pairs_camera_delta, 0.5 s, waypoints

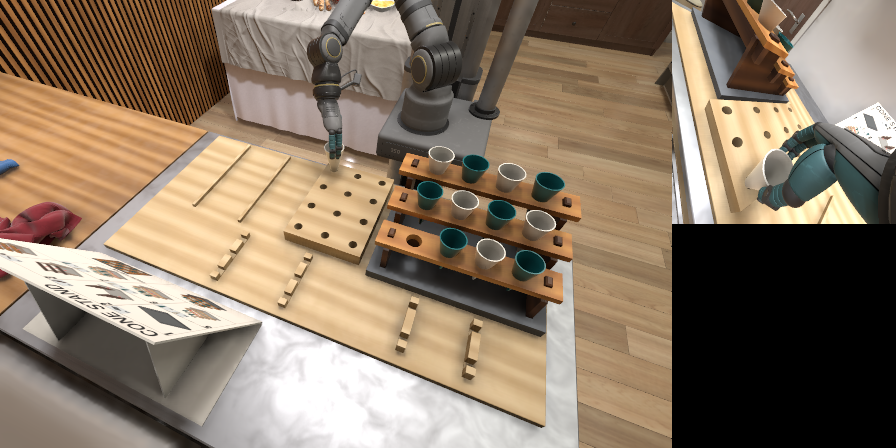R -4 -187 833, 0 64 76, 9 76 -64, 43, tips 13 9 105, 18 65 106, 4 65 105. Base. Camera 636, 1 -64 -77

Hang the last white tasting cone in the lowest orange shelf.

position x=+21 y=-37 z=-100 grip=-17 thumb thumb_x=+0 thumb_y=+13 thumb_z=-1 index index_x=+0 index_y=-8 index_z=-1 middle middle_x=+0 middle_y=-3 middle_z=-1 | base forward=+0 left=+0 turn_left=+0.0
